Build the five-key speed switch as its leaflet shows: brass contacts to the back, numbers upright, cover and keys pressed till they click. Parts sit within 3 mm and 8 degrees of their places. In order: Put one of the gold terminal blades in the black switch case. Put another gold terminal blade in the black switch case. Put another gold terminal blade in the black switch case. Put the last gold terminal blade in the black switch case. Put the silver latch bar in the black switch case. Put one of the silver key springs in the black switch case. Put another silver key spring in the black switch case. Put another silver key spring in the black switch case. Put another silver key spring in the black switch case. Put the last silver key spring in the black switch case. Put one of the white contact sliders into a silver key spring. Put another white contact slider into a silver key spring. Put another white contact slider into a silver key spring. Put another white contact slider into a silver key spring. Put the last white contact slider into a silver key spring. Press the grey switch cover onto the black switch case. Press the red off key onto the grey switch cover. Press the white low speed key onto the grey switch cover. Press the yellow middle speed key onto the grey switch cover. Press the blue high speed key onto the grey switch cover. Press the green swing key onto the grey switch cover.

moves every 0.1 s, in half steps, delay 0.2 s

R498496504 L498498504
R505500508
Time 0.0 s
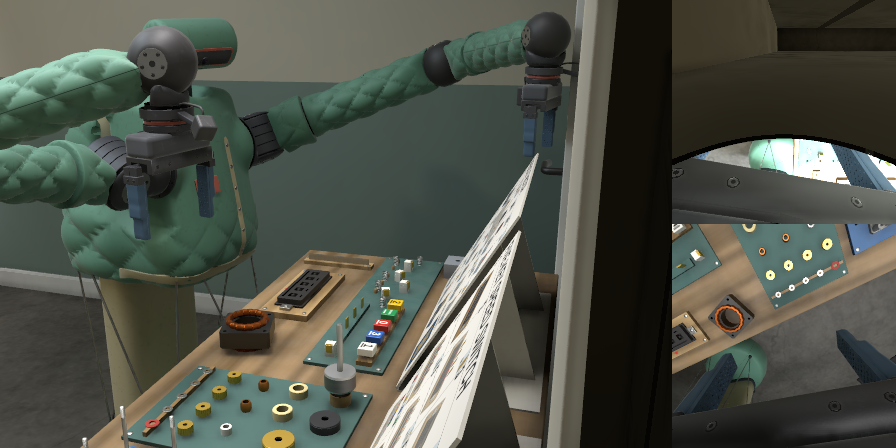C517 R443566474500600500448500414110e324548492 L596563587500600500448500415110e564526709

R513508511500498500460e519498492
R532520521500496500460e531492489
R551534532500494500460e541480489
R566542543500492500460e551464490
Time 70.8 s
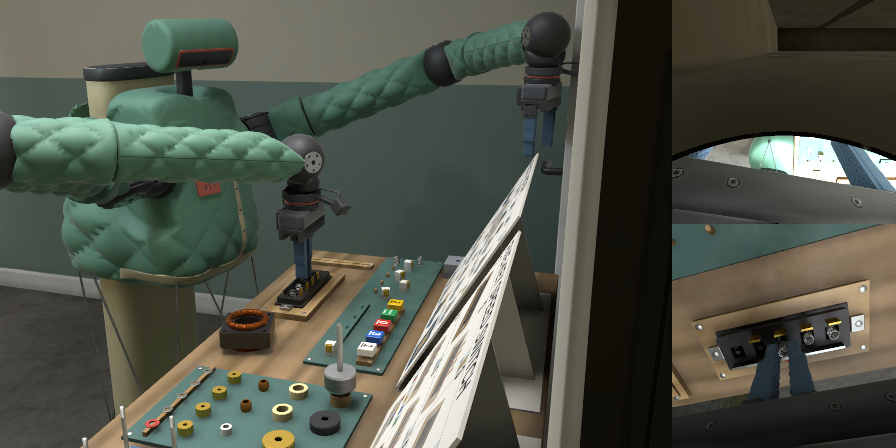C517 R481613548500600500469500405011e374539484 L596563587500600500448500415110e564526709

R498506502
R498504502
hold
hold
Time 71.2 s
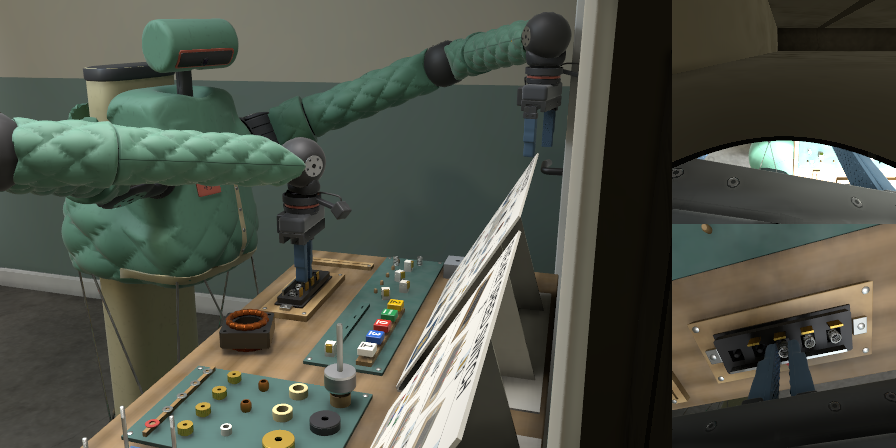C517 R481614548500600500469500405011e375540483 L596563587500600500448500415110e564526709

hold
R500504502
R500510502500500500505
hold
hold
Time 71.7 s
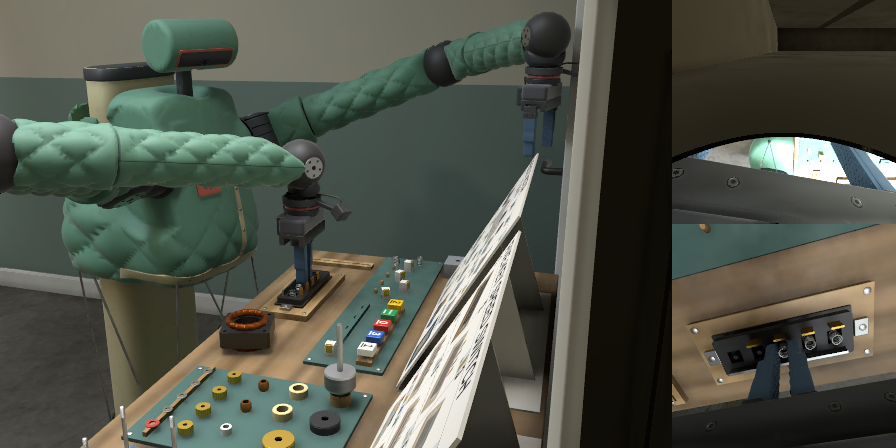C517 R481615548500600500469500405011e375540483 L596563587500600500448500415110e564526709

hold
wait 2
R498486504
R500474504
R509466511
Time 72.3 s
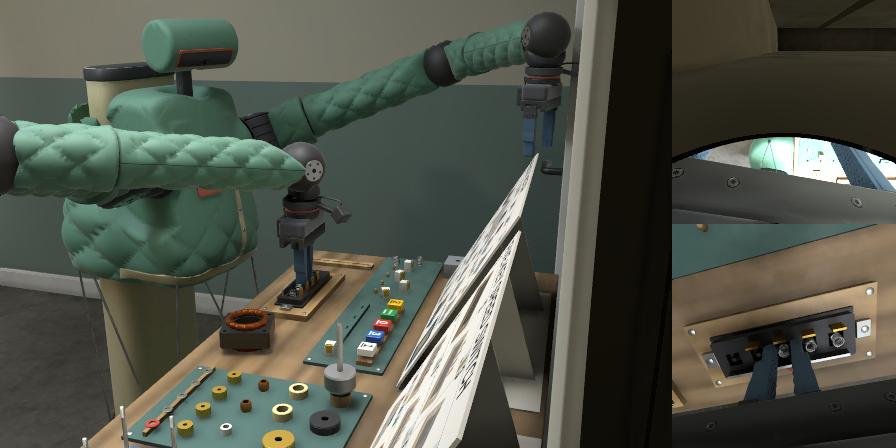C517 R481616548500600500469500405016e375541483 L596563587500600500448500415110e564526709

R522468522500500500506e539476507
R545478540e573468512
R567488559e604464518
R578496570e622470524
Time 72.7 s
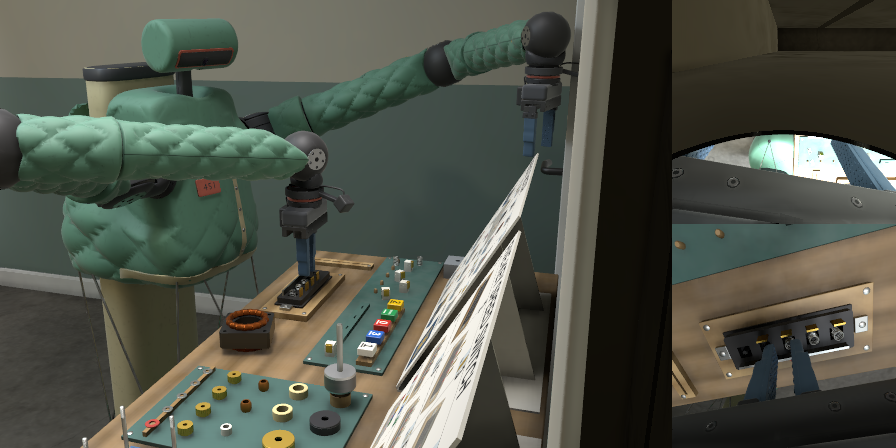C517 R483611549500600500469500405016e377537484 L596563587500600500448500414110e564526709

R582496572e625476528
R582496574e625480534
R580496574e620482538
R582496574e618488543
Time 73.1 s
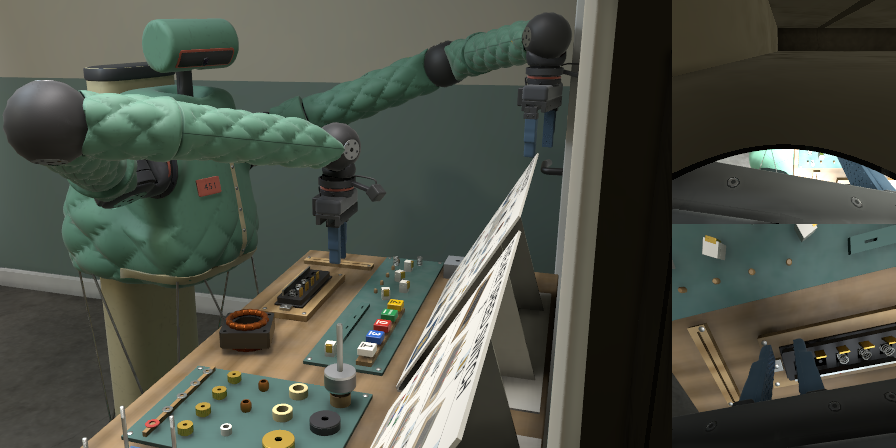C517 R499610562499600500469500405022e400530489 L596563587500600500448500414110e564526709

R582498572e614494545
R576504568e604502542
R563510559e589508539
R541516539e562510527
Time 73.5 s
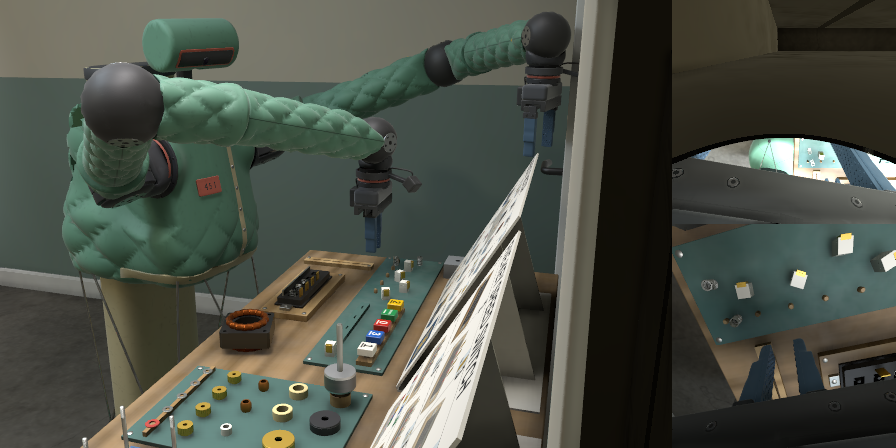C517 R517609577499600500469500405022e423525498 L596563587500600500448500415110e564526709

R517518517
R502512504
hold
R498498500
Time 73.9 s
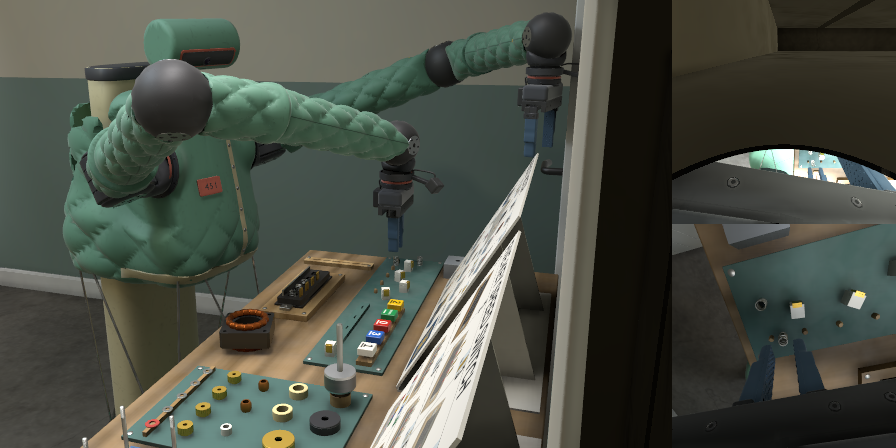C517 R526613586499600500469499405022e436525504 L596563587500600500448500415110e564526709

hold
hold
R500506500
R500514500
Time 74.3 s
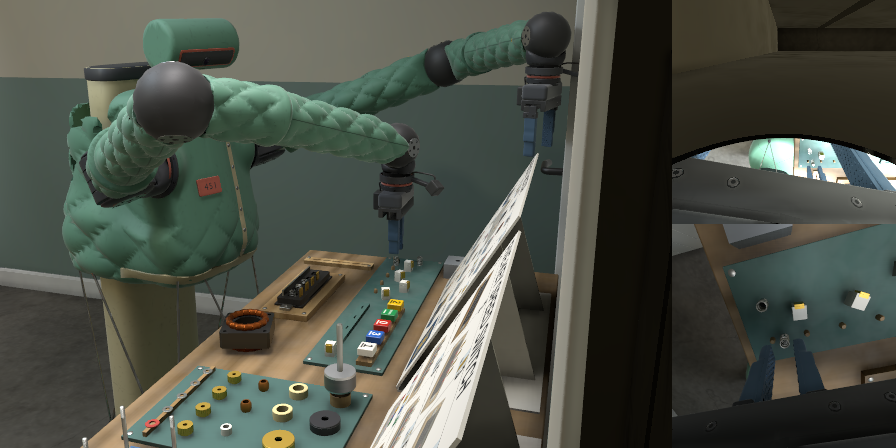C517 R526614586500600500469500405022e436526504 L596563587500600500448500414110e564526709

R498518500
R498518500
R498512500
R498504500
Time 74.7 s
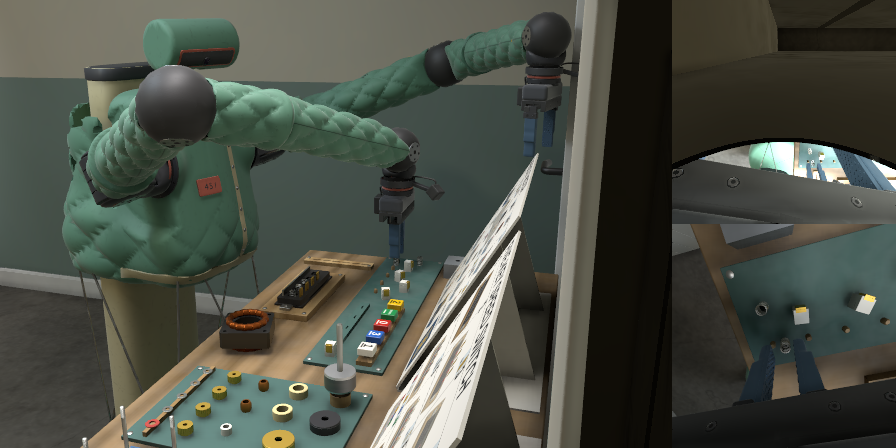C517 R527616586500600500469500405022e437527504 L596563587500600500448500414110e564526709

hold
R498498500500500500487
hold
hold
hold
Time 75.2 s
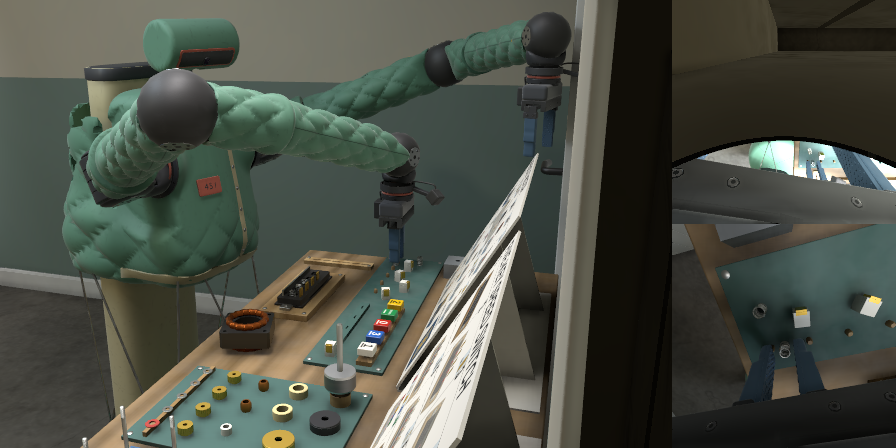C517 R527618586500600500469500405022e437528503 L596563587500600500448500415110e564526709

hold
hold
R498498500500500500497
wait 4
R496498500
hold
hold
hold
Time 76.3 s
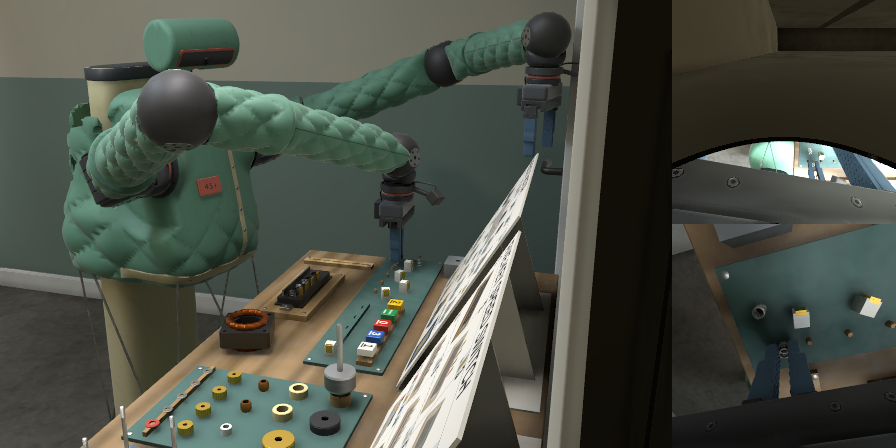C517 R527619585500600500469500405011e437529503 L596563587500600500448500415110e564526709

R498486500
R498470500
R494452497e490488499
R483442491e478482496
R464450477e456488481
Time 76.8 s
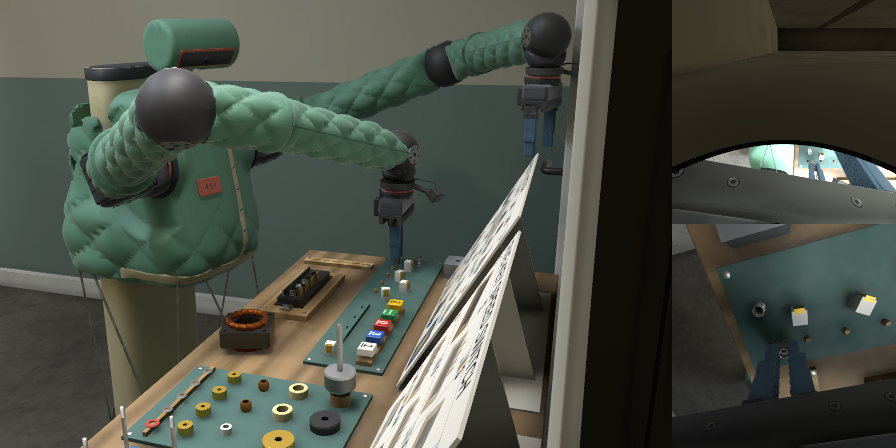C517 R526616585500600500469500405011e437528503 L596563587500600500448500415110e564526709

R443470461e439502469
R423486444e418514457
R413494437e406520453
R406498433e396526452
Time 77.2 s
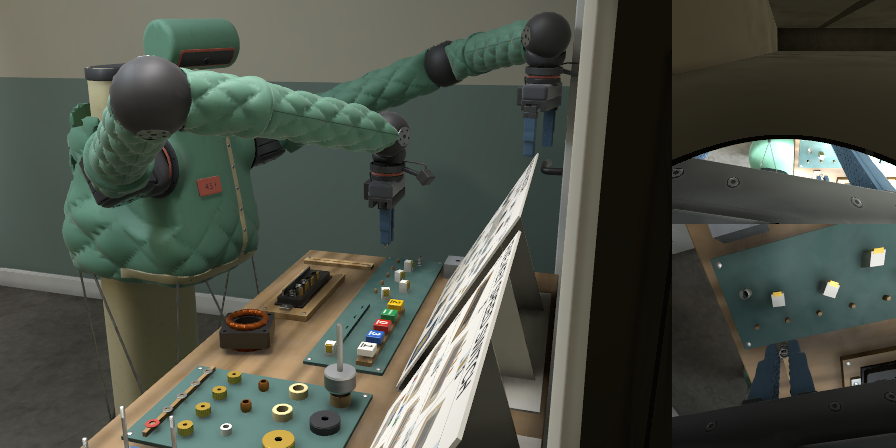C517 R520607581500600500469500405011e426524500 L596563587500600500448500415110e564526709

R408498435500500500500e396530458
R406498435e390534461
R411500437e393536469
R423506446e410536475
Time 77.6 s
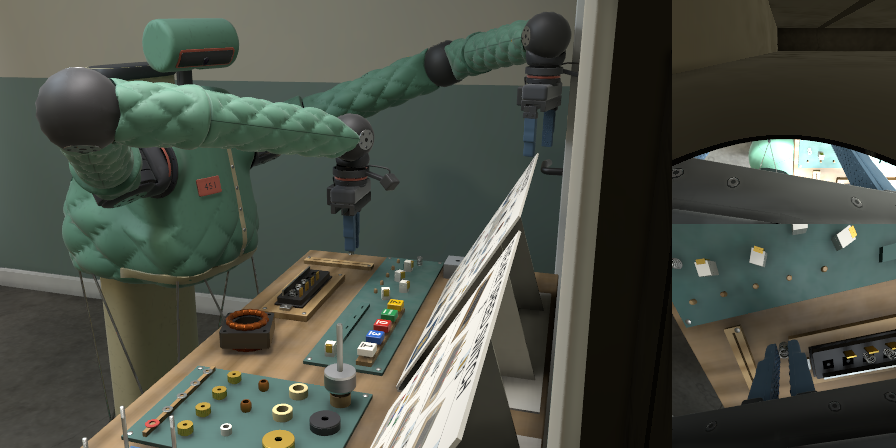C517 R501607567500600500469500405011e403527491 L596563587500600500448500415110e564526709

R440516459e434534483
R466524479
R487526493
R498516502
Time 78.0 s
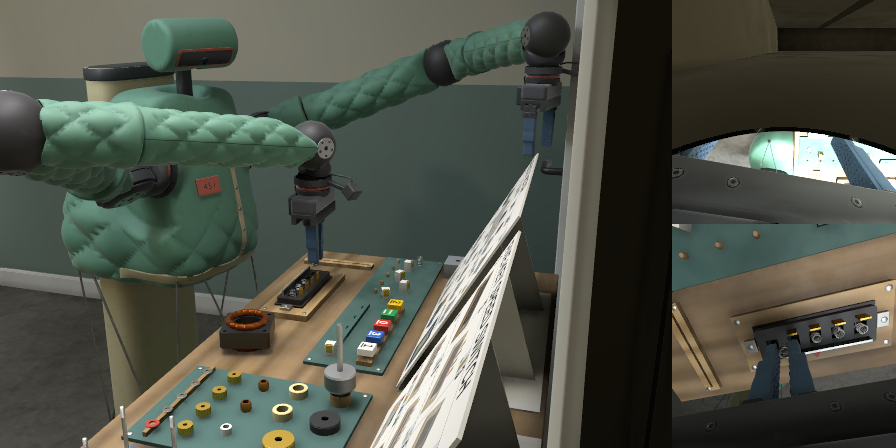C517 R486608556501600501469501405011e382534485 L596562587500600500448500414110e564526709

hold
hold
hold
hold
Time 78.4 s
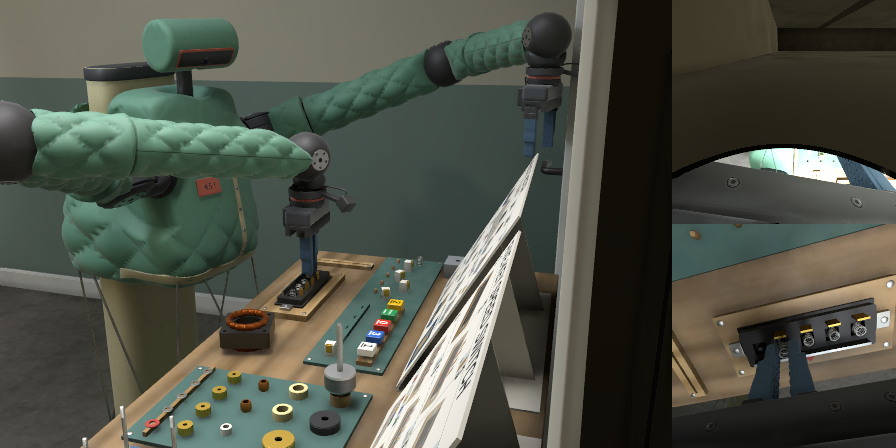C517 R483613554500600500469500405011e380537484 L596563587500600500448500415110e564526709

hold
R502496504
hold
R500496504
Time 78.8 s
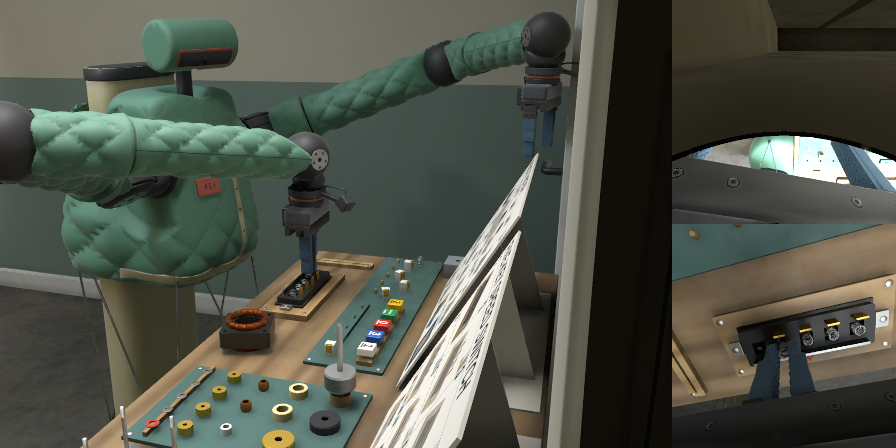C517 R483613554500600500469500405011e380537484 L596563587500600500448500415110e564526708

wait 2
R500500502
R500502502
R500506502
R498506502
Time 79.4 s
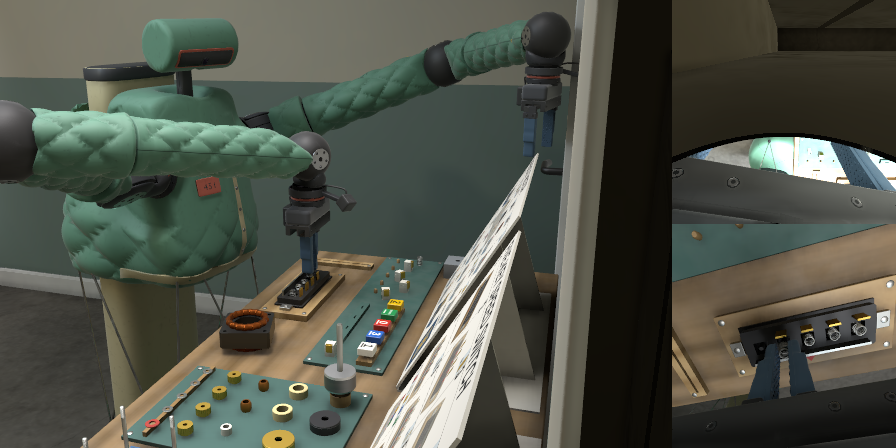C517 R484613554500600500469500405011e381537484 L596563587500600500448500415110e564526709

hold
hold
R500498504
hold
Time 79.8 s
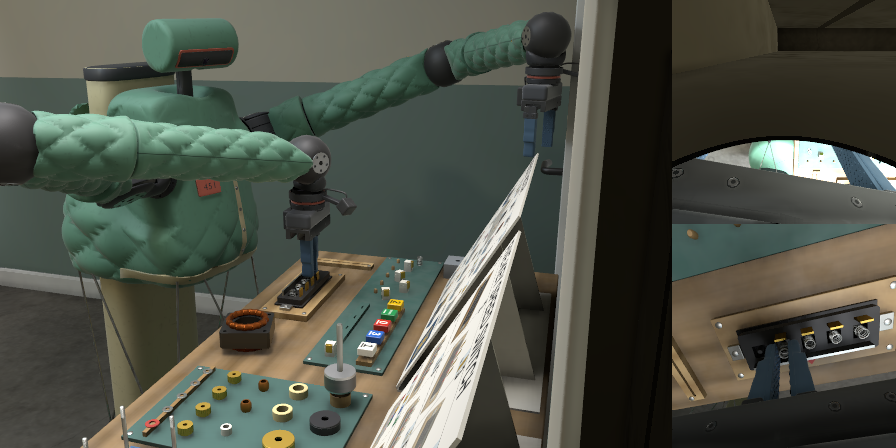C517 R484614554500600500469500405011e381537484 L596563587500600500448500415110e564526709

hold
hold
R498504502
R498510502500500500505
hold
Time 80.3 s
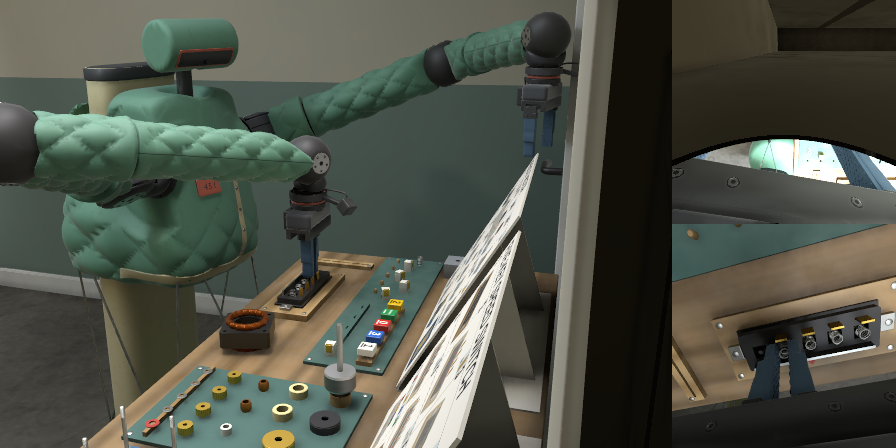C517 R484614554500600500469500405011e381537484 L596563587500600500448500415110e564526709

hold
hold
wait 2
R500488502
R500476504
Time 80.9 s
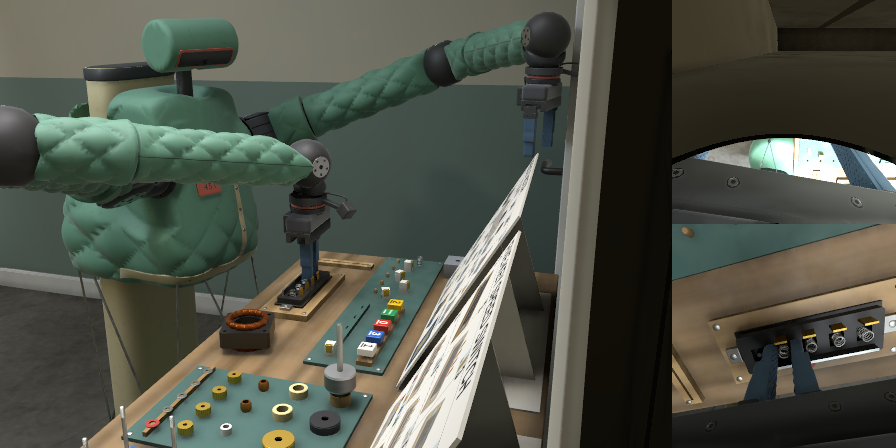C517 R484616554500600500469500405016e381538484 L596563587500600500448500415110e564526709

R507468507
R519468514500500500506e533480509
R544476528e565472515
R564488541e592474519
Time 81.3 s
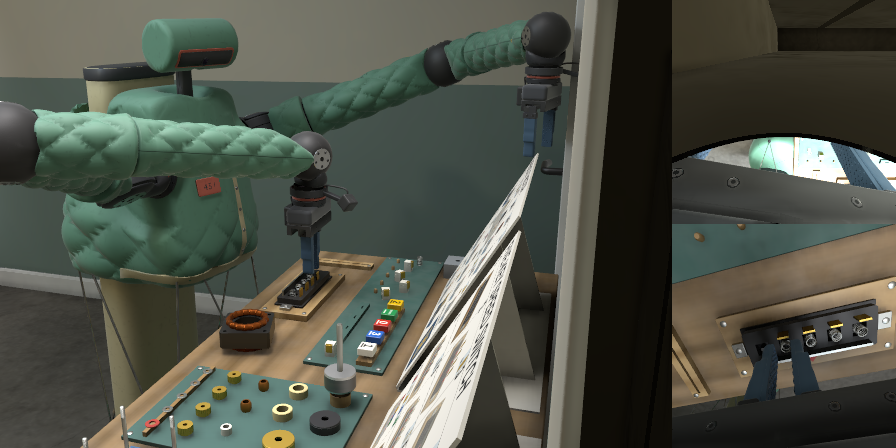C517 R485612555500600500469500405016e381537484 L596563587500600500448500414110e564526709

R580494548e608478523
R586496551e615482529
R589498553e615486533
R585498553e609490535
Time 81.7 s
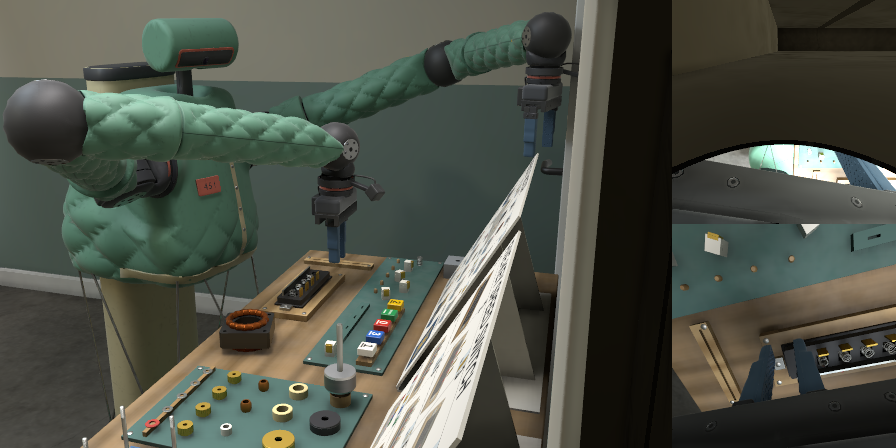C517 R499609563500600500469500405022e397530488 L596563587500600500448500414110e564526709

R587496553e610494539
R587496553e606498542
R587498553e602502544
R587498553e600506546
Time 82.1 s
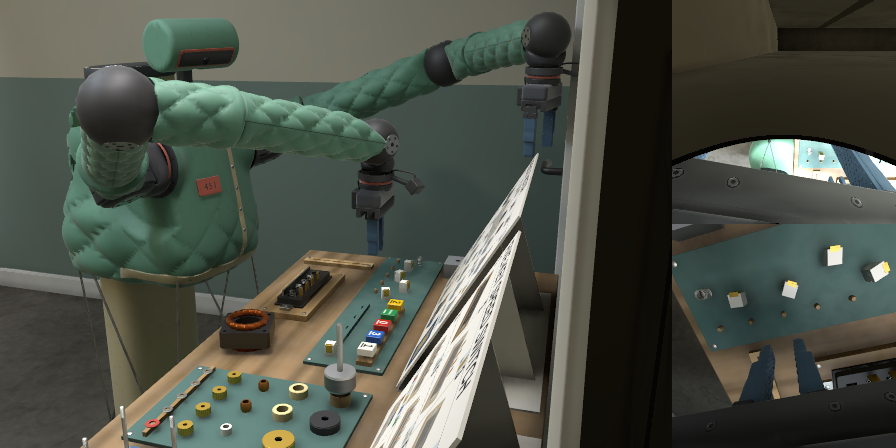C517 R517610573499600500469500405022e419526496 L596563587500600500448500415110e564526709

R578504548e590512543
R563510539e575516536
R538516523
R517516511
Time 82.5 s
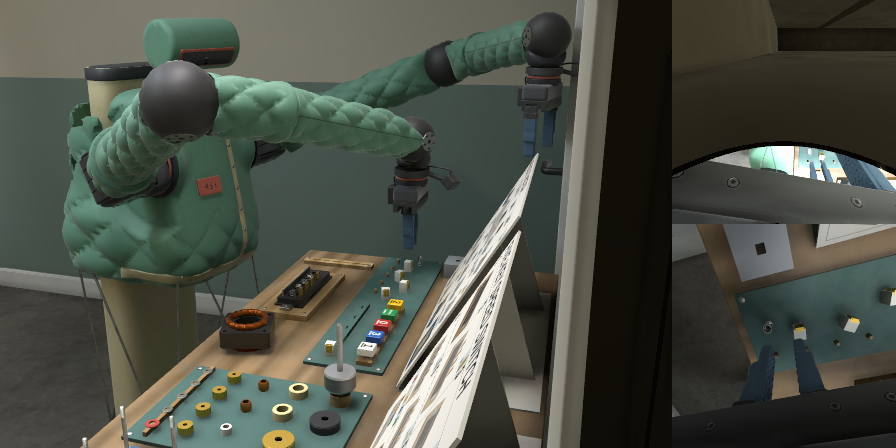C517 R535611583499600500469500405022e438526505 L596563587500600500448500415110e564526709

R502512502
hold
hold
hold
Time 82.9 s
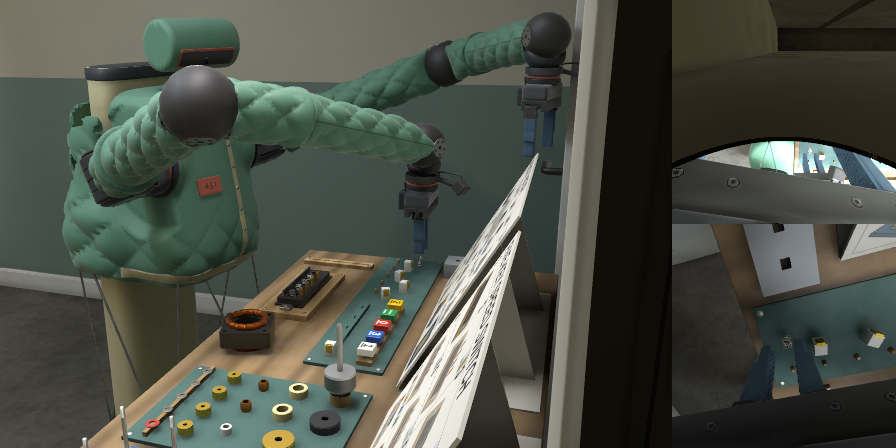C517 R539614586500600500469500405022e444527508 L596563587500600500448500415110e564526709

hold
hold
R496498498
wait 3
R498504498
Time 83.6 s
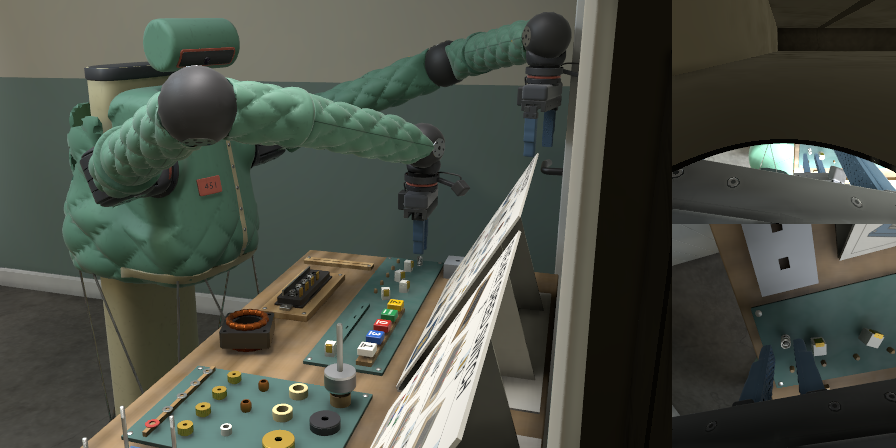C517 R539614585500600500469500405022e444528508 L596563587500600500448500414110e564526709

R498512498
R496520498
R496518498
R498512498
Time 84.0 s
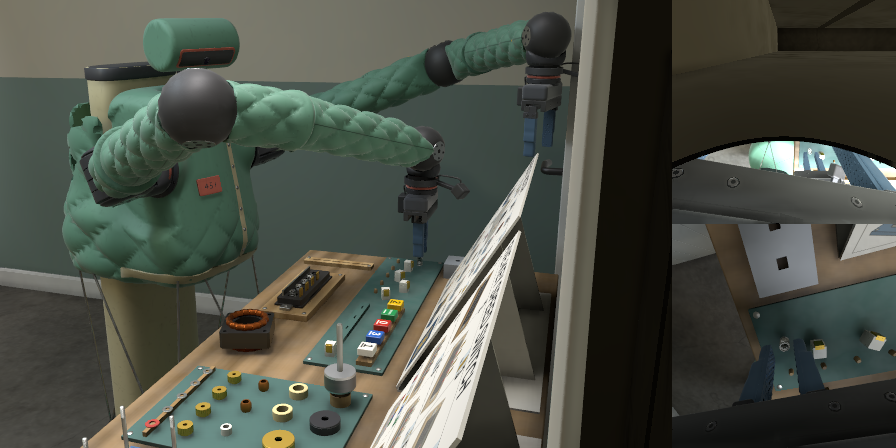C517 R539616585500600500469500405022e444528507 L596563587500600500448500415110e564526709

R498504500
hold
R498498502500500500486
hold
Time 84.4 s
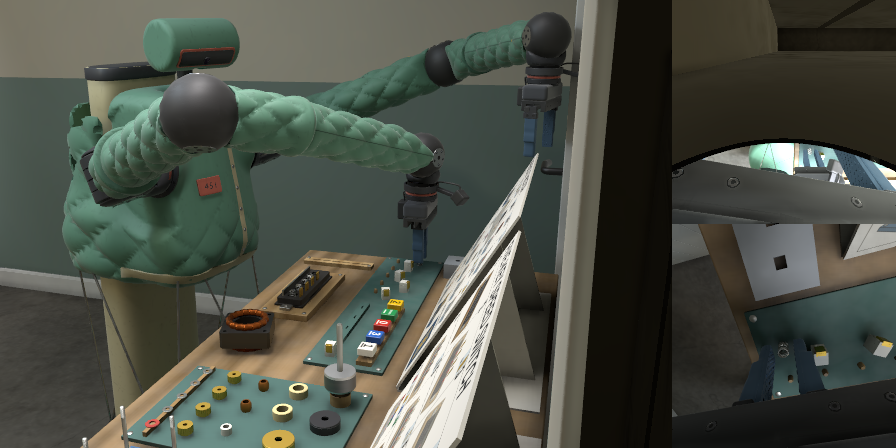C517 R539619585500600500469500405022e444530507 L596563587500600500448500415110e564526709

hold
hold
hold
hold
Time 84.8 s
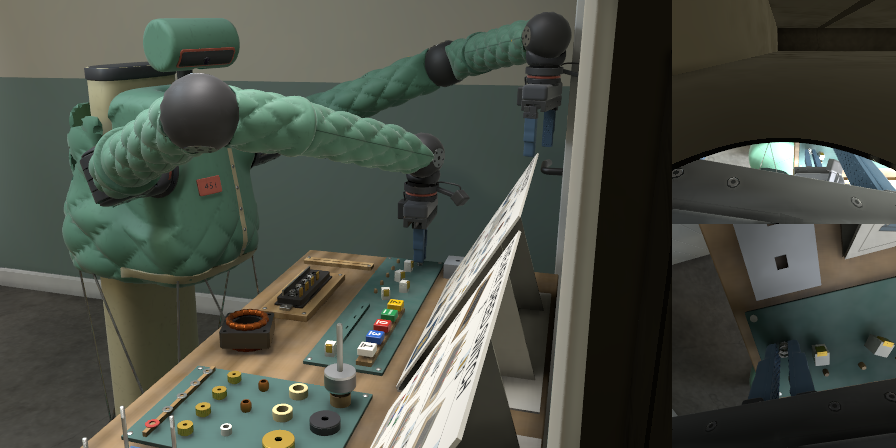C517 R539619585500600500469500405011e445530507 L596563587500600500448500415110e564526709

R498486500
R496472500
R494452498e494486502
R486444495e486480501
R467450485
R444468476
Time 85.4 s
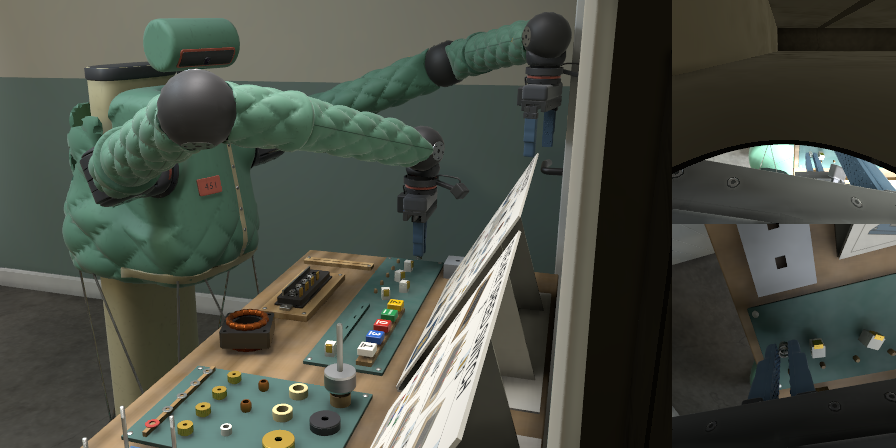C517 R538614585500600500469500405011e443528507 L596563587500600500448500415110e564526709

R423482464
R410494457e424508458
R402498456e416510457
R402496458e412512459
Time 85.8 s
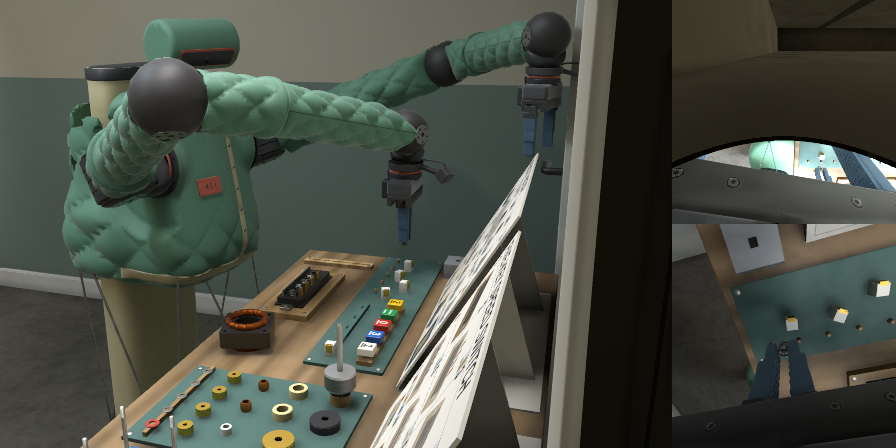C517 R528607580500600500469500405011e432525502 L596563587500600500448500415110e564526709

R402496458e411520461
R402498456e409524463
R404498458e407526465
R408500459e409528471
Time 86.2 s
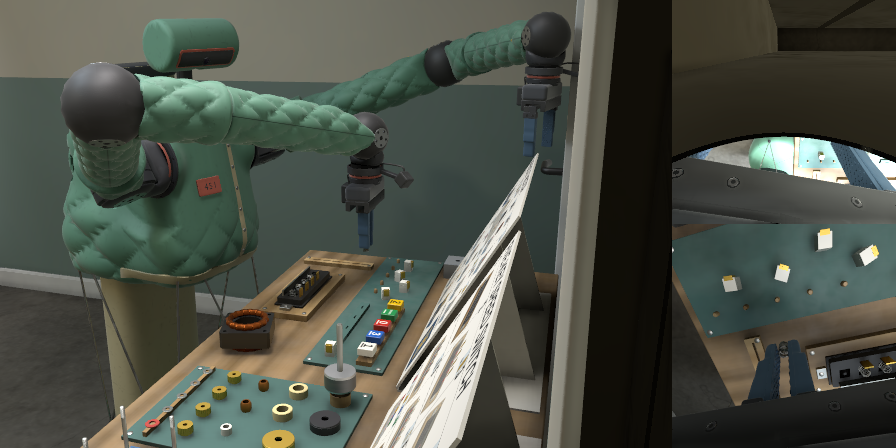C517 R508606571501600500469501405011e411526493 L596563587500600500448500415110e564526709

R423510466e424530476
R444518476
R471524488
R488524499
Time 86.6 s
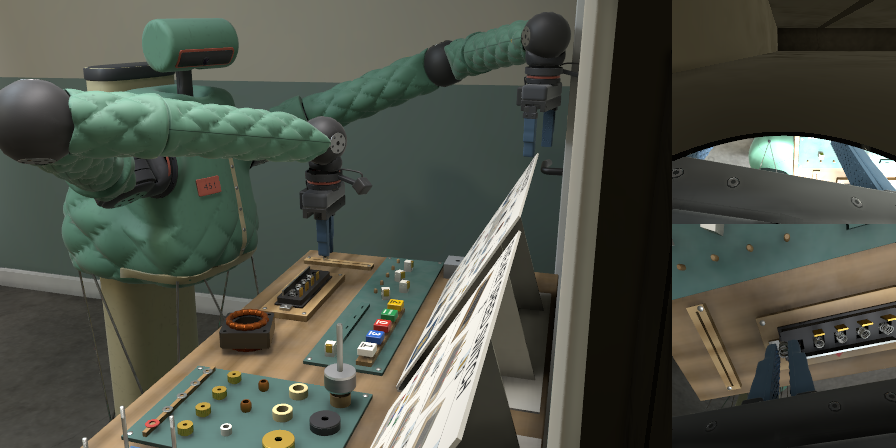C517 R489608562501600501469501405011e390531487 L596563587500600500448500414110e564526709

R498514502
hold
hold
hold
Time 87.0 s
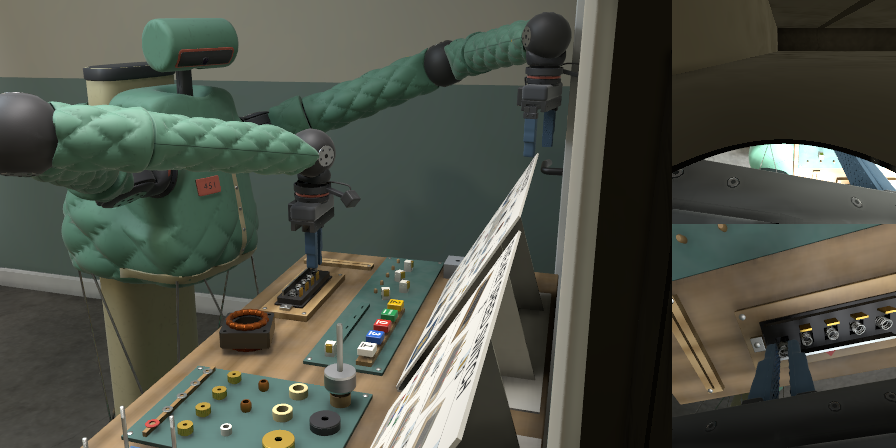C517 R486612561500600501469500405011e387534485 L596563587500600500448500414110e564526709

hold
R500498502
R502498504
R502498506
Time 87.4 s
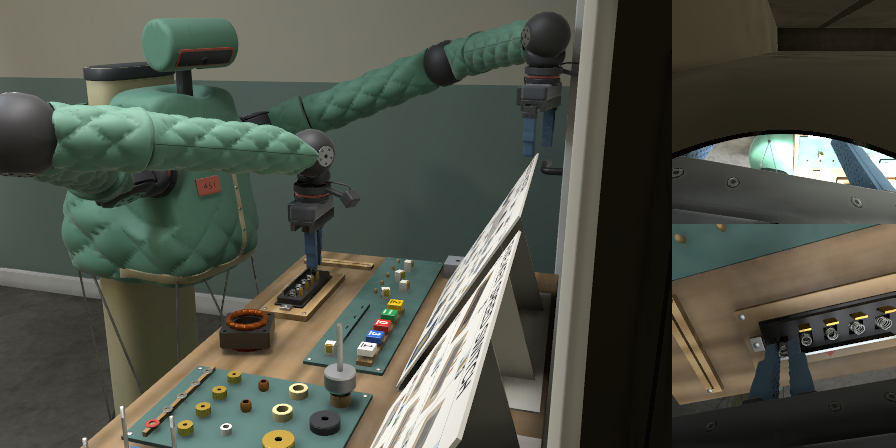C517 R485612561500600501469500405011e387534485 L596563587500600500448500415110e564526709

hold
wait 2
R500500502
R500504502498500500500
R498506502
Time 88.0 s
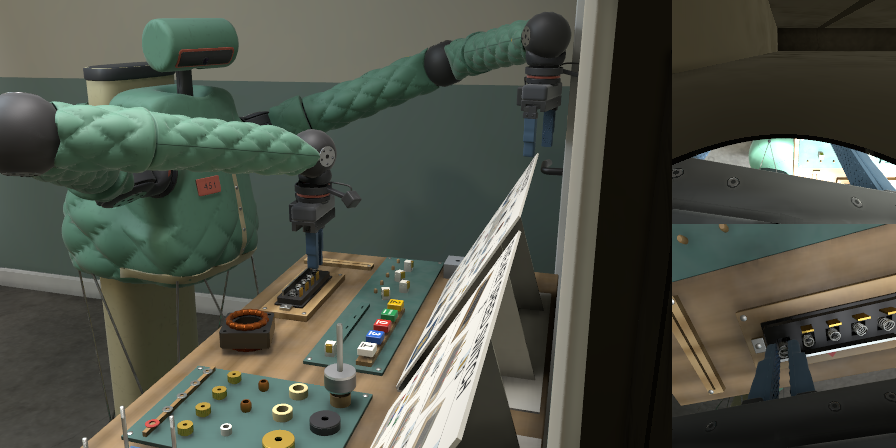C517 R486613561500600500469500405011e388534485 L596563587500600500448500415110e564526709

R498506502
R498504502
hold
hold
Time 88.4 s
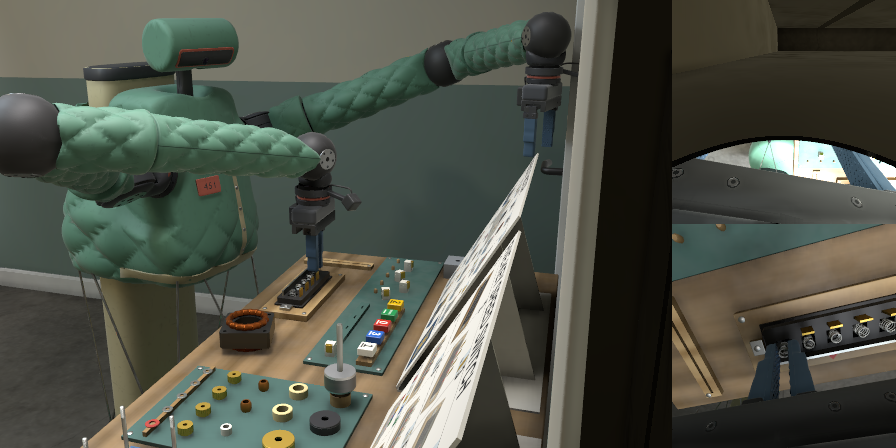C517 R486614561500600500469500405011e388535485 L596563587500600500448500415110e564526709

hold
hold
hold
R498496502
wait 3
R498504504
R498510504500500500505
hold
